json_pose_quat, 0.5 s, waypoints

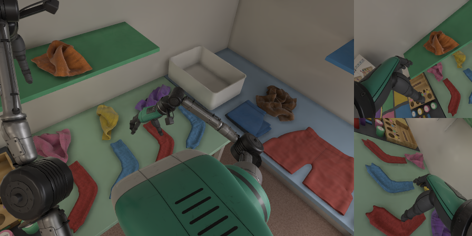R 510 -245 173, -1 1 -100, 67 74 0, 96, tips 15 -12 123, 21 106 124, 4 106 125, -13 107 122, -28 104 102. L 586 94 592, 0 0 -100, -100 -1 0, 96, tips 15 12 123, 21 -106 124, 4 -106 125, -13 -107 122, -28 -104 102. Base. Camera -60 179 1015, 48 -50 -72, -65 -76 9
{"right": {"position": [0.510, -0.245, 0.173], "rotation": [0.005, -0.362, -0.932, -0.001], "gripper": 0.096, "thumb": [0.015, -0.012, 0.123], "index": [0.021, 0.106, 0.124], "middle": [0.004, 0.106, 0.125], "ring": [-0.013, 0.107, 0.122], "little": [-0.028, 0.104, 0.102]}, "left": {"position": [0.586, 0.094, 0.592], "rotation": [0.001, -0.709, 0.705, 0.000], "gripper": 0.096, "thumb": [0.015, 0.012, 0.123], "index": [0.021, -0.106, 0.124], "middle": [0.004, -0.106, 0.125], "ring": [-0.013, -0.107, 0.122], "little": [-0.028, -0.104, 0.102]}, "base": [0.000, 0.000, 0.000]}

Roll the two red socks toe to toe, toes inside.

{"right": {"position": [0.518, -0.221, 0.167], "rotation": [0.006, -0.345, -0.939, 0.000], "thumb": [0.015, -0.011, 0.123], "middle": [0.004, 0.105, 0.125], "ring": [-0.013, 0.106, 0.122], "little": [-0.028, 0.103, 0.103]}, "left": {"position": [0.575, 0.101, 0.553], "rotation": [0.001, -0.723, 0.691, 0.001], "thumb": [0.015, 0.011, 0.123], "index": [0.021, -0.105, 0.124], "ring": [-0.013, -0.106, 0.122], "little": [-0.028, -0.103, 0.102]}}
